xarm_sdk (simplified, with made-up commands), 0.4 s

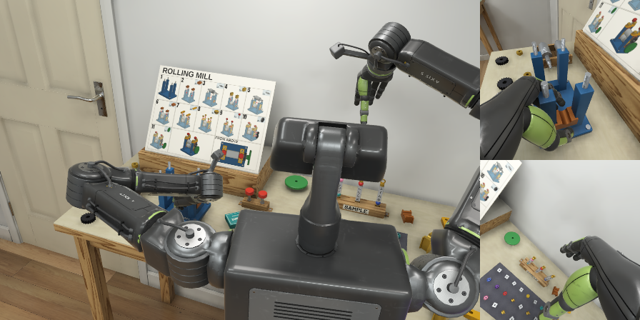R 480 -106 400, 0 0 -100, 100 0 0, 96, tips 15 -12 123, 21 106 124, 4 106 125, -13 107 122, -28 104 102. L 492 334 67, 58 -11 -81, -19 -98 0, 38, tips 15 -20 124, 21 -73 125, 4 -74 125, -12 -74 122, -28 -76 110. Base. Camera -523 53 821, 85 12 -51, 15 -99 2
right.set_servo_cartesian([480.1, -106.1, 399.8, -179.9, 0.1, 90.0])
right.set_gripper_position(850)
right.move_thumb(14.9, -12.0, 123.1)
right.move_index(21.1, 105.6, 124.2)
right.move_middle(3.9, 106.3, 125.3)
right.move_ring(-12.6, 106.7, 121.6)
right.move_little(-28.2, 104.3, 102.2)
left.set_servo_cartesian([491.6, 333.5, 66.6, -179.9, -36.0, -11.0])
left.set_gripper_position(336)
left.move_thumb(15.4, -20.3, 124.0)
left.move_index(21.3, -72.9, 125.0)
left.move_middle(3.8, -73.6, 124.8)
left.move_ring(-12.4, -74.1, 121.9)
left.move_little(-27.6, -75.8, 109.7)
base.move(0.0, 0.0, 0.0)

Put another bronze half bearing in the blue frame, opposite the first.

right.set_servo_cartesian([480.0, -106.3, 399.8, -179.9, 0.0, 90.0])
left.set_servo_cartesian([494.1, 333.8, 91.3, -180.4, -22.9, -10.7])
left.set_gripper_position(333)
left.move_thumb(14.6, -20.7, 124.0)
left.move_index(21.3, -72.7, 125.0)
left.move_middle(3.8, -73.4, 124.8)
left.move_ring(-12.4, -74.7, 121.2)
left.move_little(-27.5, -76.8, 109.7)
base.move(0.0, 0.1, 0.0)
